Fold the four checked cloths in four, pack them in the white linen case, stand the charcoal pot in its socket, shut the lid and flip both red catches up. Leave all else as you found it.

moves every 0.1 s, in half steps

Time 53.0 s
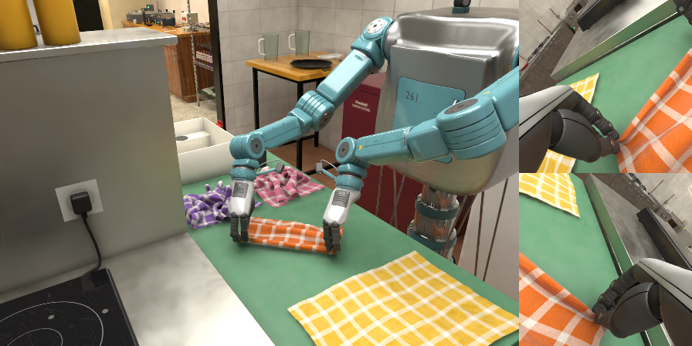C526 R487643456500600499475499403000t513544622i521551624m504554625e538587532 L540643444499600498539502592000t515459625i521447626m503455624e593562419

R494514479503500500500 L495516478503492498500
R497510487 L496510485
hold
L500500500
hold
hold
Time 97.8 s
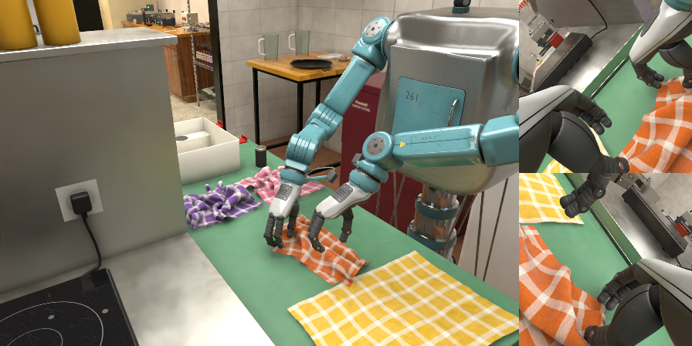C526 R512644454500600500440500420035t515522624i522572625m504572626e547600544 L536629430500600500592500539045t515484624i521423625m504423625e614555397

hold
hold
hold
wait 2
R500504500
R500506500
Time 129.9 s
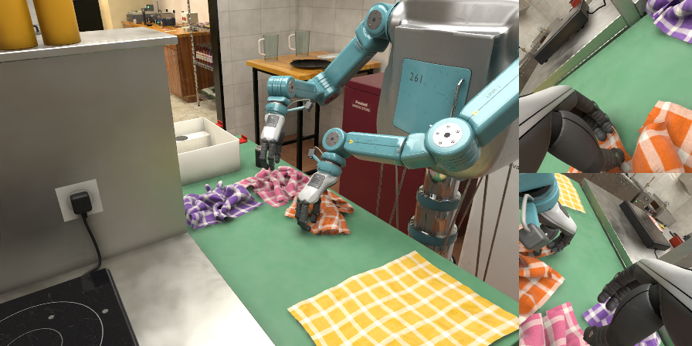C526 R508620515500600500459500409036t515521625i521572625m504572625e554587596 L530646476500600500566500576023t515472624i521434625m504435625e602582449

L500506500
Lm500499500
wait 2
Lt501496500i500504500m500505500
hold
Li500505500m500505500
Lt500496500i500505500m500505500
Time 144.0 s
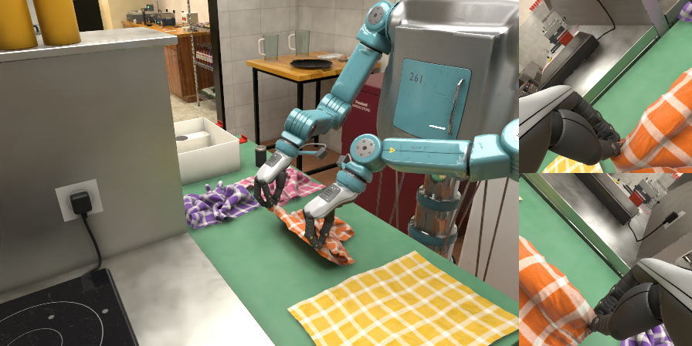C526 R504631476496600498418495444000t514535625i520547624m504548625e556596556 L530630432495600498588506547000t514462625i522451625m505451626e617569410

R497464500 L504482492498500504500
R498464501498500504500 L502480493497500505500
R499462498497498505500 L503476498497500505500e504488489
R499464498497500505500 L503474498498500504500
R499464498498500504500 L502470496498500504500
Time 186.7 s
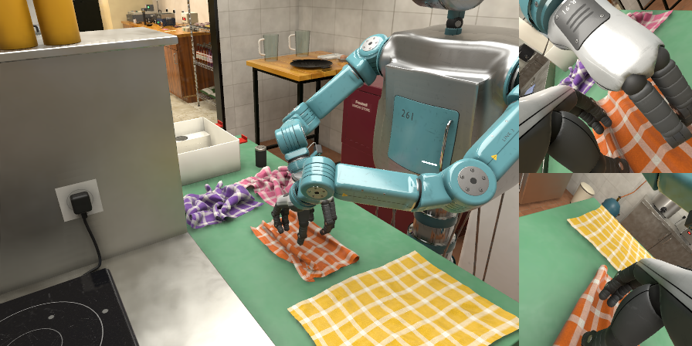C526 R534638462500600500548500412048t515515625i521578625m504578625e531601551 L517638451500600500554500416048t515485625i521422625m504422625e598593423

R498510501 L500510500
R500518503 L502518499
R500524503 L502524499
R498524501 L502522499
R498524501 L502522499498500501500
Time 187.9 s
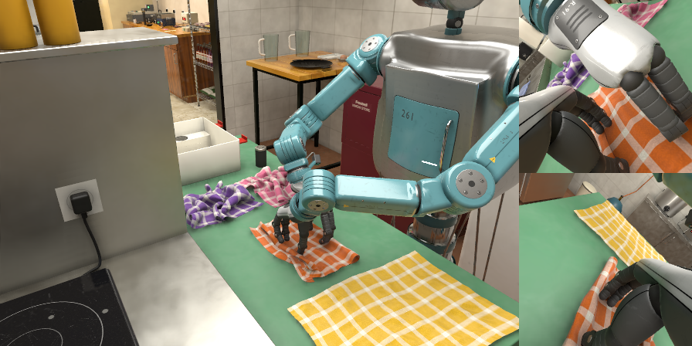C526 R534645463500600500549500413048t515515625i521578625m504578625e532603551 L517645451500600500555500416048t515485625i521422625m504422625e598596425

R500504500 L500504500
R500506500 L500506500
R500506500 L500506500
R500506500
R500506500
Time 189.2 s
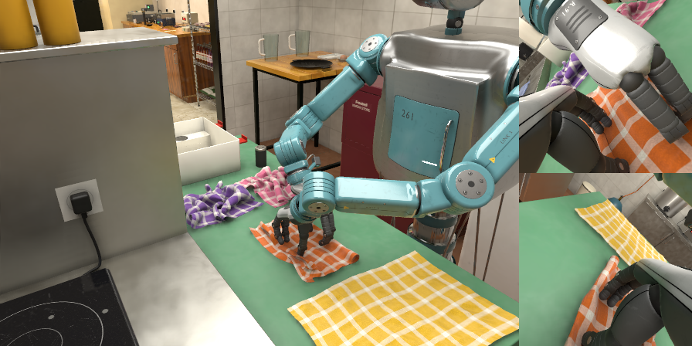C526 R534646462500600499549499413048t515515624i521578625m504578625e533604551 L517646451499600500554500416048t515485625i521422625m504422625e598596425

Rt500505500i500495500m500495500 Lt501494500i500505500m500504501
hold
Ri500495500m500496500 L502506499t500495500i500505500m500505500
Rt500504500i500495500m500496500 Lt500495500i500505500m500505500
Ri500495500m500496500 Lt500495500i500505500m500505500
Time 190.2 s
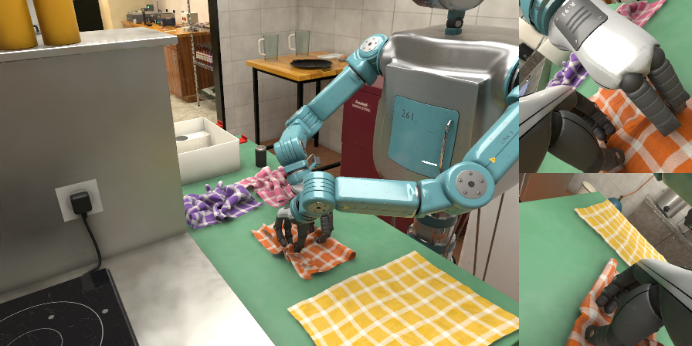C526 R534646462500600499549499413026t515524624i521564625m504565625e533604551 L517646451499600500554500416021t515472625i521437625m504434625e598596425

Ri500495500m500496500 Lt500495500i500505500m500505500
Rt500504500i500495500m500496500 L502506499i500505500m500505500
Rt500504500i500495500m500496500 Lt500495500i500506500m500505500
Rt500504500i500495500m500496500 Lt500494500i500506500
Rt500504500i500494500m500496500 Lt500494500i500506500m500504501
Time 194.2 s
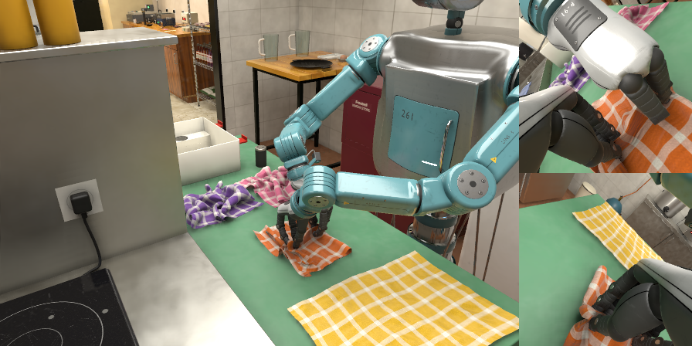C526 R534642462500600500549500413001t515535625i523550625m505551626e532603551 L517642451500600500555500416001t514465625i524452625m504447624e598595424

R500476500 L499476498
R500476500502502499500 L499474498
R500478500 L499474498
R500478500 L499476498502500499500
R502478499 L500480497
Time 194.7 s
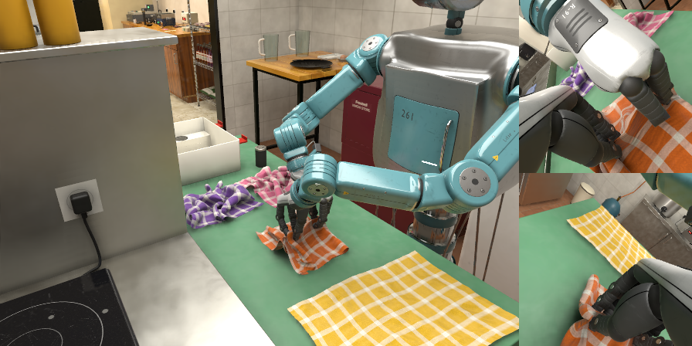C526 R534636462500600501548500413001t515535625i523550625m505551626e530600551 L517636451500600500555500417001t514465625i524452625m504447624e598593422

R502486499 L500486500
L500494500
hold
hold
R500488500 L500488500
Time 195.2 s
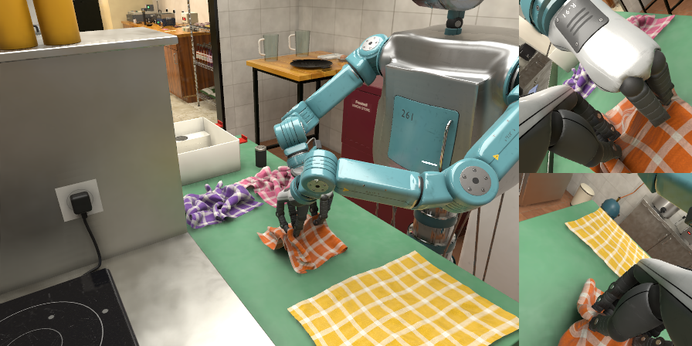C526 R534634462501600501548500413001t515535625i523550625m505551626e530600550 L517634451501600500555500417001t514465625i524452625m504447624e598593422

R500474500 L500474500
R500466500 L500466500
R500466500 L500466500
R500466500 L498466501
R499466498 L498468501
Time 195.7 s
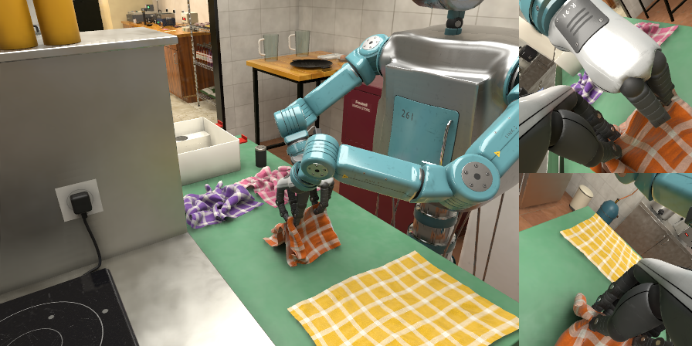C526 R534625462500600500548500412001t515535625i523550625m505551626e528597549 L517625451501600500555500417001t514465625i524452625m504447624e597590421

R499466498 L498468501
R500468500 L500468500500502500500i496513494
R500468500 L500466500
R500466500 L500466500i497514494
R500466500 L500466500
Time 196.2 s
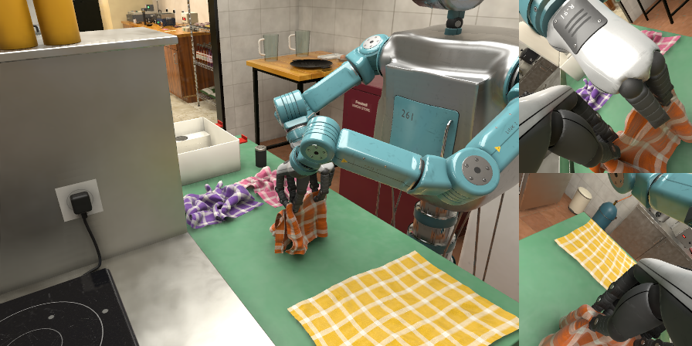C526 R534617462500600500548500413001t515535625i523550625m505551626e526593548 L517617451501600500555500416001t512465625i520451625m504447624e595587420

R500466500498500501500 L500468500
R500468500 L498466501
R500468500 L498468501
R499466498 L498468501
R500468500 L500470500
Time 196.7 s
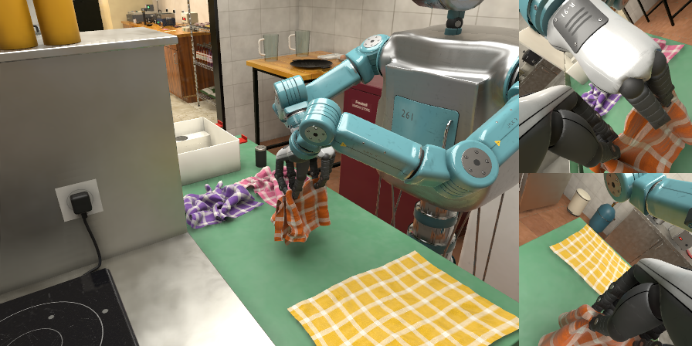C526 R533608462500600500548500412001t515535625i523550625m505551626e524589546 L517608451500600500555500416001t512465625i520451625m504447624e594583419

R502480499 L500480500
L500492500
hold
hold
hold
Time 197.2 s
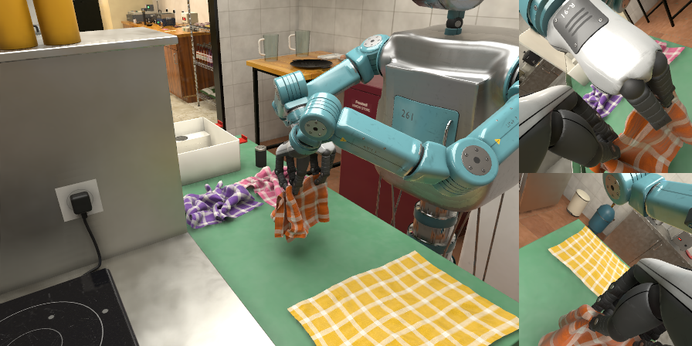C526 R534606462500600500548500413001t515535625i523550625m505551626e523588545 L517606451501600500555500416001t512465625i520451625m504447624e593581419

hold
hold
hold
hold
hold
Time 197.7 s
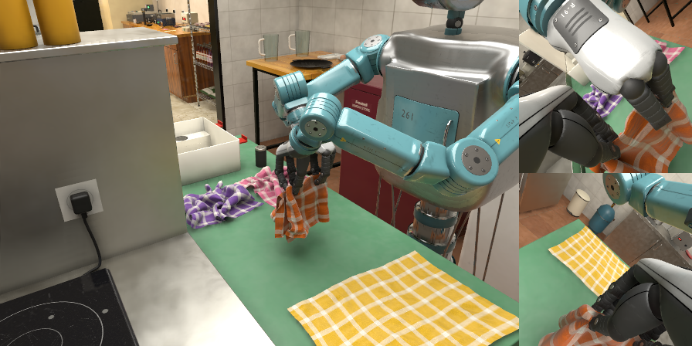C526 R534606462500600500548500413001t515535625i523550625m505551626e523588545 L517606451501600500555500416001t512465625i520451625m504447624e593581419

R496486498 L495486497500496503500
R491470495500502500500 L491472495500492503500
R488464494500504500500 L489464493500490500500
R488464494500506500500 L491464495500490500500
R488464494 L489464493500492500500
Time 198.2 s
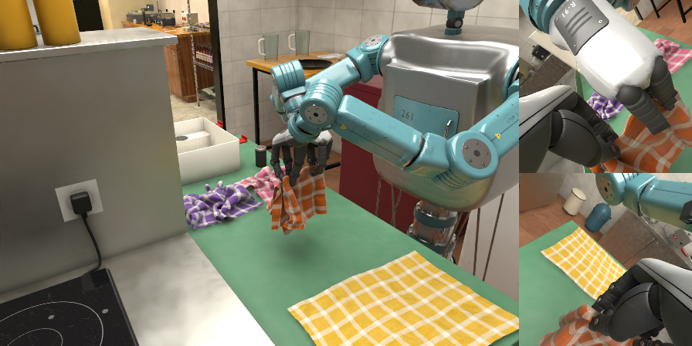C526 R531598460500600500546500411000t515535625i523550625m505551626e522584543 L515598450499600500561501420001t512465625i520451625m504447624e592578419

R489466493501504502500 L491468495500492500500
R493480495 L495478497
L497492500
R500500500
hold
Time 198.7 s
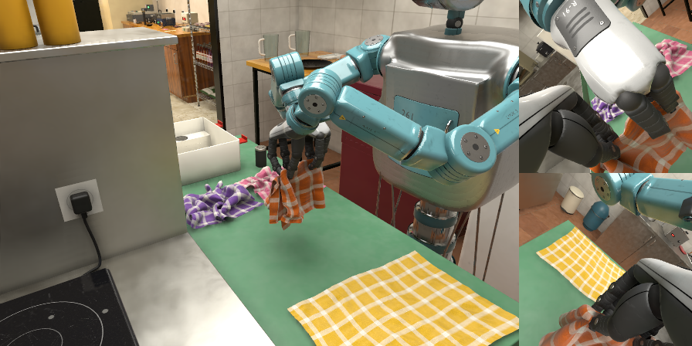C526 R530595460499600500545501410000t515535625i523550625m505551626e521581541 L514595449500600500563500422001t512465625i520451625m504447624e591575419

hold
B500499500
B500495500
L500500500 B500486500
B500476500
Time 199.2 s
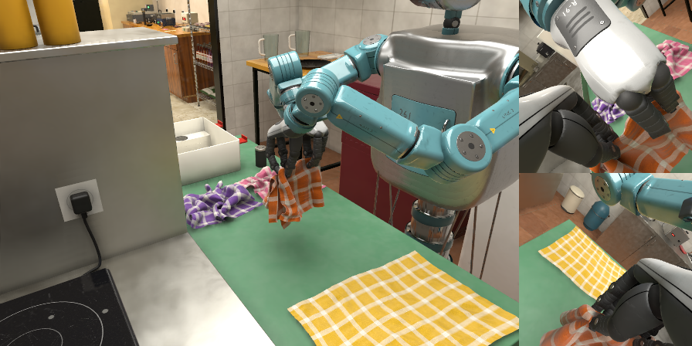C526 R528595463499600501545501411000t515535625i523550625m505551626e520581544 L512595452499600500563501422001t512465625i520451625m504447624e589575421

R497500505499500498500 B501467499
B501459499
R498500501 B500452500
B500446500
B501441499
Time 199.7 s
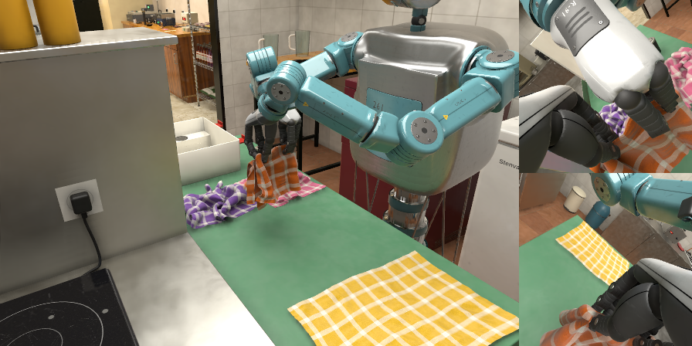C526 R514595485500600500544500410000t515535625i523550625m505551626e507581564 L498595475499600500563501422001t512465625i520451625m504447624e576575441

B501437499
B501434499
B501433499
B501433499
B500434500
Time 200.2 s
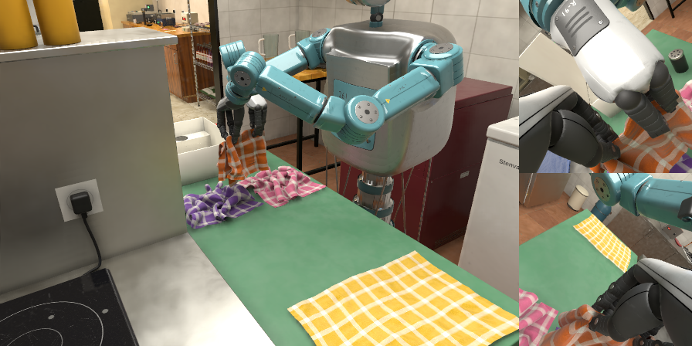C526 R494595517500600500544500410000t515535625i523550625m505551626e488581596 L478595507500600500562500422001t512465625i520451625m504447624e557575472

B500437500
B501441499
B501447499
B500453499
B500460500
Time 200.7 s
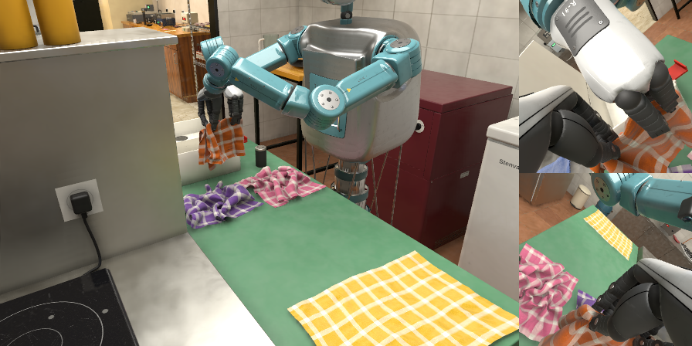C526 R478595543500600500544500410000t515535625i523550625m505551626e471581623 L462595533500600500562500422001t512465625i520451625m504447624e540575500

B501467500
B501476500
B500485500
hold
hold
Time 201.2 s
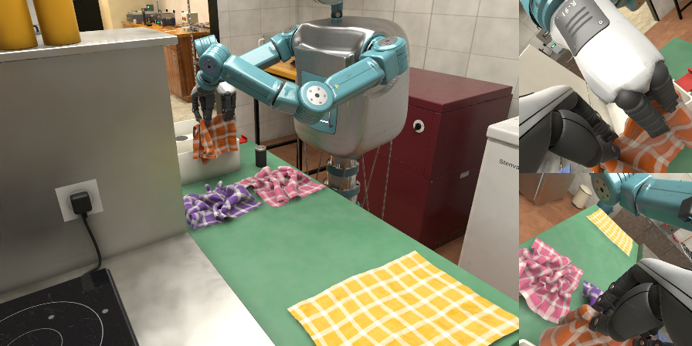C526 R474595551500600500544500410000t515535625i523550625m505551626e465581633 L457595541500600500562500422001t512465625i520451625m504447624e534575510

hold
hold
hold
hold
hold
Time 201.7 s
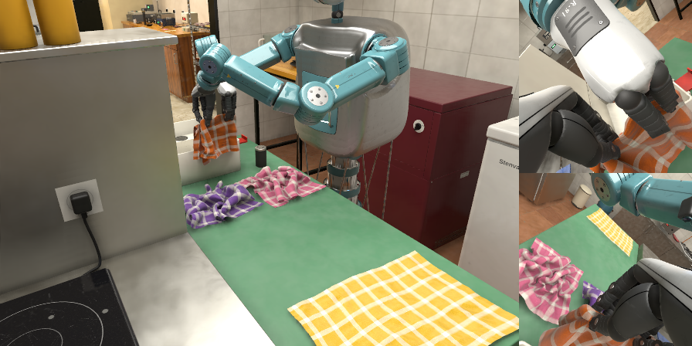C526 R474595551500600500544500410000t515535625i523550625m505551626e465581633 L457595540500600500562500422001t512465625i520451625m504447624e534575509

hold
R500500500
R502500499 L502500499 B500499500
R503500495 L503500495 B500497500
R504500492 L504500492 B500496500
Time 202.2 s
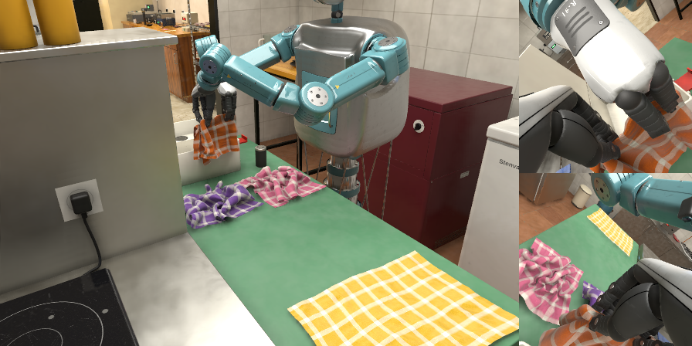C526 R474595551500600500544500410000t515535625i523550625m505551626e465581633 L457595540500600500562500422001t512465625i520451625m504447624e534575509

R505500491 L505500491 B500494500
R509500488 L509500488 B500493500
R510500487 L510500487 B501492501
R510500484 L510500484 B501491501
R511500481 L511500481 B500489500
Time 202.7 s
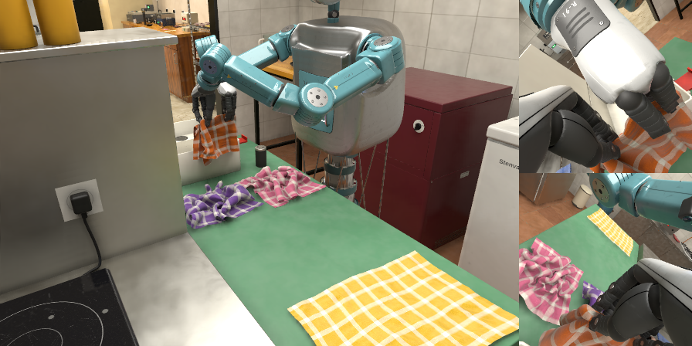C526 R474595550500600500544500410000t515535625i523550625m505551626e464581633 L457595540499600500562501422001t512465625i520451625m504447624e534576510

R512500480 L512500480 B500488500
R515498480 L514500482 B501487501
R515500478 L514500476 B501487501
R514502476 L515500473 B500486500
R516500475 L517500476 B500485500
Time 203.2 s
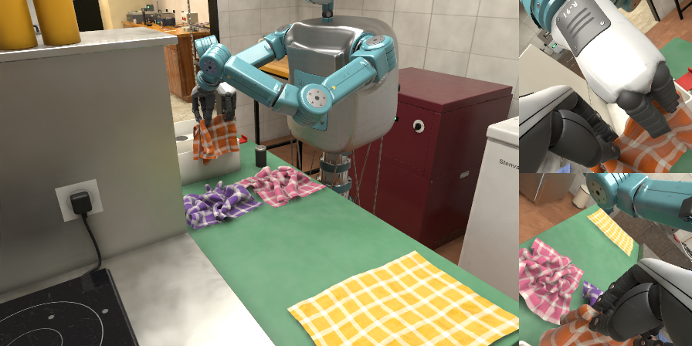C526 R474595551500600500544500410000t515535625i523550625m505551626e462580634 L457595540499600500562501422001t512465625i520451625m504447624e533577513

R517498476 L517500476 B501485501
R517500474 L517500474 B501484501
R518500471500502500500 L518500471 B501484501
R519500472 L517500474500502500500 B500484501
R519500472 L517500474 B500484500
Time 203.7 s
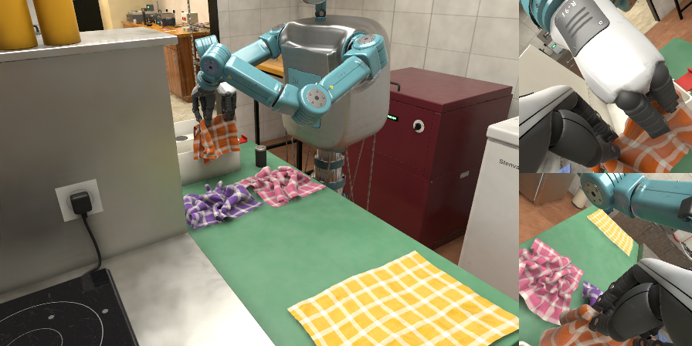C526 R474595551500600500544500410000t515535625i523550625m505551626e459579634 L457595540499600500562501422001t512465625i520451625m504447624e533578516

R517500474 L519500472 B501483500
R517500474 L517500474 B501484501
R515500473 L515500473 B501484501
R519498472 L517500474 B500485500
R516498475 L516500475 B500485500
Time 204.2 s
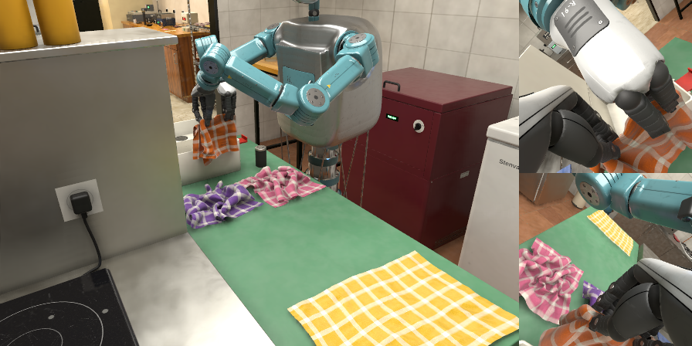C526 R474595551500600500544500410000t515535625i523550625m505551626e458577635 L457595541499600500562501422001t512465625i520451625m504447624e533579520

R515500478 L515500478 B501486501
R514500479 L515500478 B501487501
R514502479 L514500479 B500488501
R515500480 L512500480 B500489500
R512498483 L512500483 B500490500
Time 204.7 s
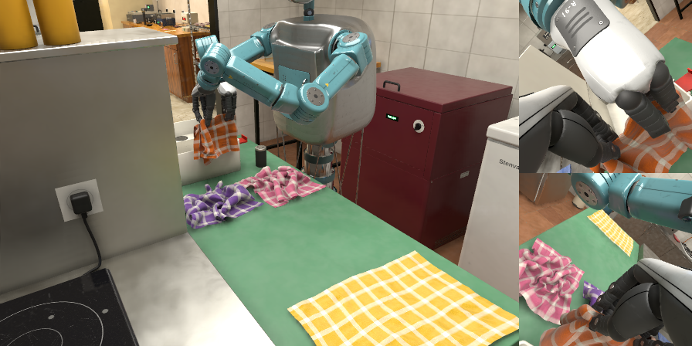C526 R474595551500600500544500410000t515535625i523550625m505551626e457576636 L457595541499600500562501422001t512465625i520451625m504447624e532579523

R508500484 L509500485 B501491500
R507502487 L507500487 B501492501
R507500489 L506500488 B500494501
R507500492 L505500491 B500495500
R505500493 L505500493 B500496500
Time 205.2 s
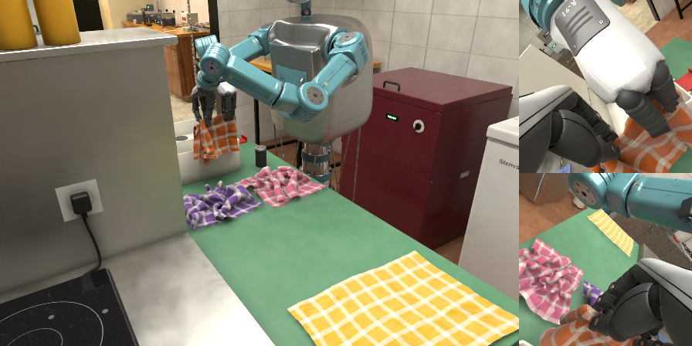C526 R474595551500600500544500410000t515535625i523550625m505551626e457575636 L457595541499600500562501422001t512465625i520451625m504447624e532579525

R502500496 L502500496
L502500499
hold
hold
hold
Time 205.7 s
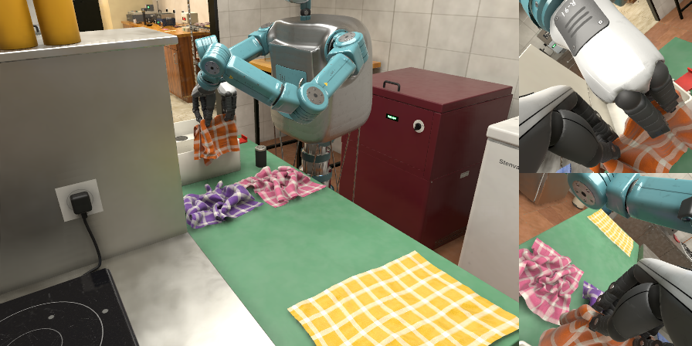C526 R474595551500600500544500410000t515535625i523550625m505551626e457574636 L457595540499600500562500422001t512465625i520451625m504447624e532579525

hold
hold
hold
hold
hold
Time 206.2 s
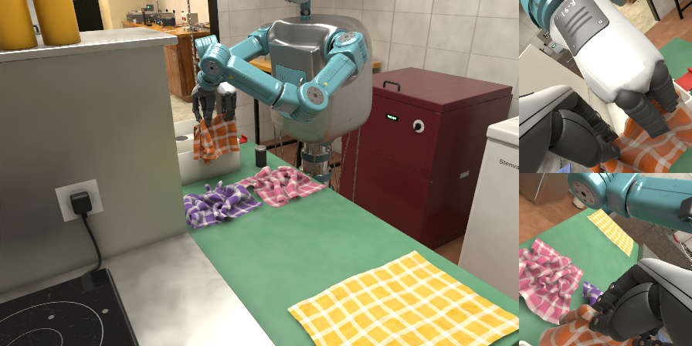C526 R474595551500600500544500410000t515535625i523550625m505551626e457574636 L457595540499600500562500422001t512465625i520451625m504447624e532579525

hold
hold
hold
hold
hold
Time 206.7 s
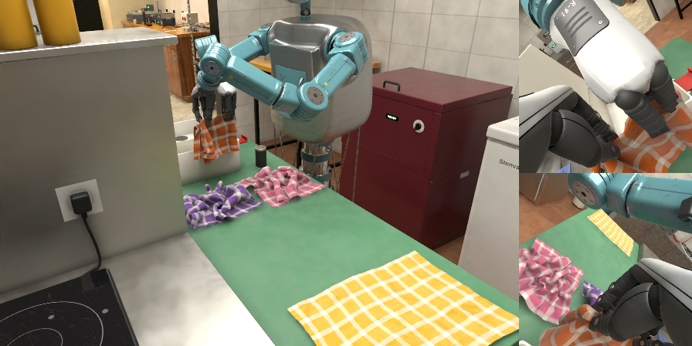C526 R474595551500600500544500410000t515535625i523550625m505551626e457574636 L457595540499600500562500422001t512465625i520451625m504447624e532579525

hold
hold
hold
hold
R500502484e503486490 L500502484
R501504469e506472482 L499504470
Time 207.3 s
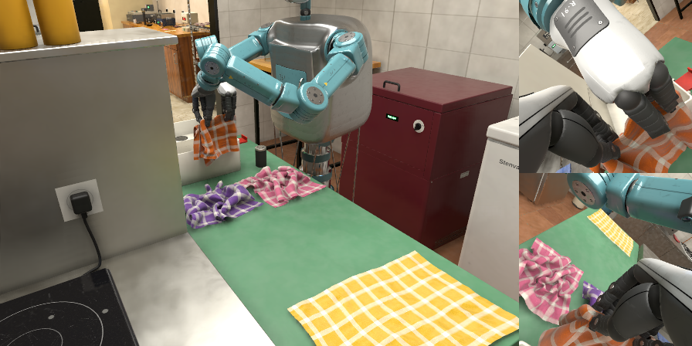C526 R474595550500600500544500410000t515535625i523550625m505551626e457573636 L457595540499600500562500422001t512465625i520451625m504447624e532579525

R501506466e510472480 L500506467500498500500
R500510474e509482485 L500510474
R499514486e503492495 L499514486
R498518494e498498501 L498518494499500498500
R499524498e493500508 L499526498
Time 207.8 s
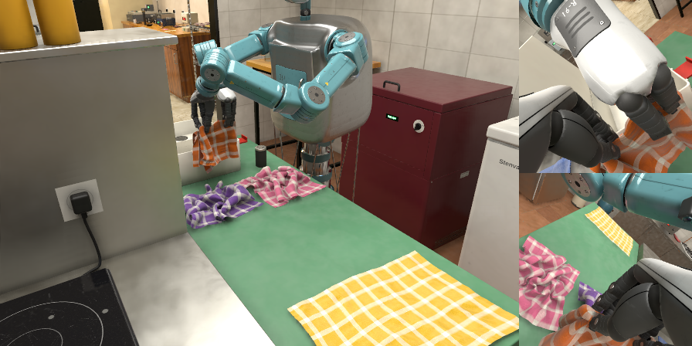C526 R474598544500600500544500410000t515535625i523550625m505551626e458569633 L457598534500600500563500422001t512465625i520451625m504447624e533579524

R498530501e491502512 L498532501
R500532503e490500510 L500534503
R500532503e490500510 L500532503
R498526504499500498500e491500507 L498524504
R497520505e492500509 L497518505
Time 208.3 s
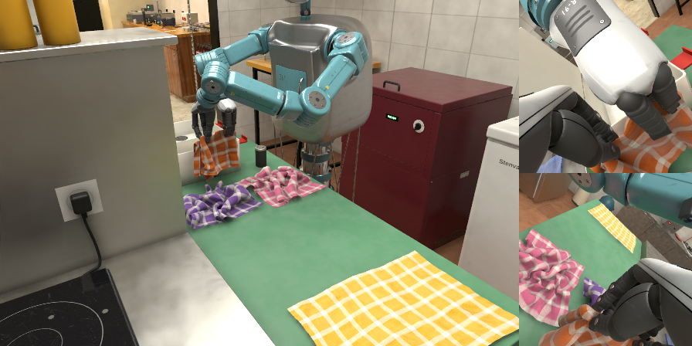C526 R474606545500600500544500410000t515535625i523550625m505551626e456569635 L457606534500600500563500422001t512465625i520451625m504447624e534583525

R493514511e489498511 L493514511
R492510516e484498515 L490512516
R488508520e479494522 L486510521
R484508525 L484508525
R482508529 L484506528
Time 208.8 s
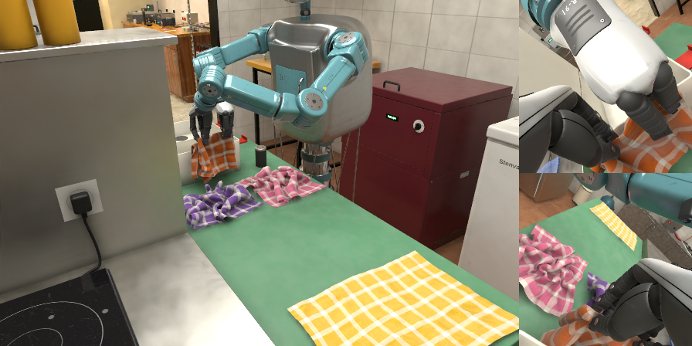C526 R471609549500600500544500410000t515535625i523550625m505551626e451568640 L454609539500600500563500422001t512465625i520451625m504447624e532584527

R484508531 L484506531
R482508529 L484508531
R482508529 L482510529
R484510528 L483510526
R484510525 L484510525
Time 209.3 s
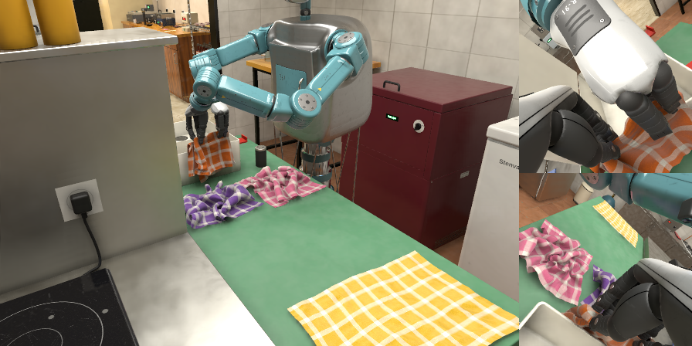C526 R466611557500600500544499410000t515535625i523550625m505551626e447571648 L449611546500600500563500422001t512465625i520451625m504447624e529585531

R485512522 L486512524
R486514521 L487514523
R489516521 L488516520
R489518521 L488518520
R488518520 L488518520
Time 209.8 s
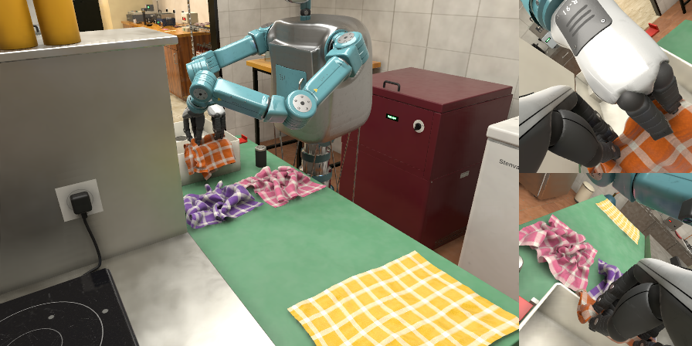C526 R463615562500600499544499410001t515535625i523550625m505551626e444574654 L446615552500600500563500422001t512465625i520451625m504447624e526587534

R488520520 L488518520
R488520520 L489520519
R489520519 L491520517
R490520516 L491520517
R490522516e495502517 L490522516
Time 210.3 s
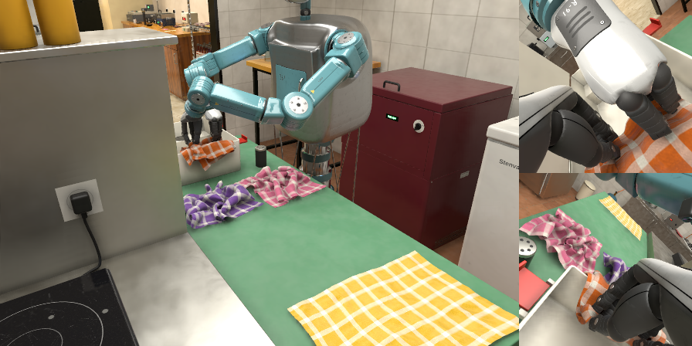C526 R460620567500600500544500410000t515535625i523550625m505551626e443577659 L443620557500600500563500422001t512465625i520451625m504447624e524589538

R491522517e495504517 L490522516
R490522516 L490522516
R491524515 L491524515
R491522515 L491524515
R491524515 L491524515
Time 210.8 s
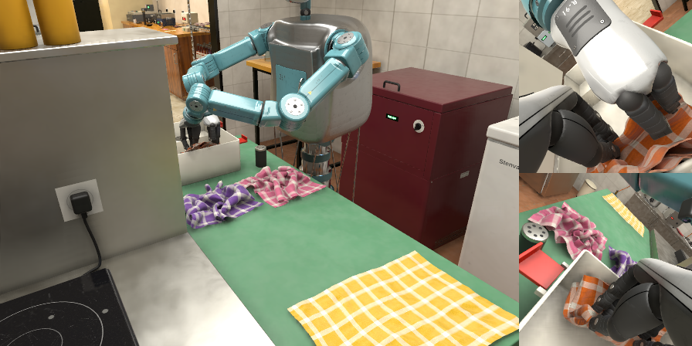C526 R457626572500600500544499410000t515535625i523550625m505551626e442579663 L440626561500600500563500422001t512465625i520451625m504447624e523591541

R493526513 L493524513
R491526512 L493524513
R493524511 L493524511
R496516508 L495516507
hold
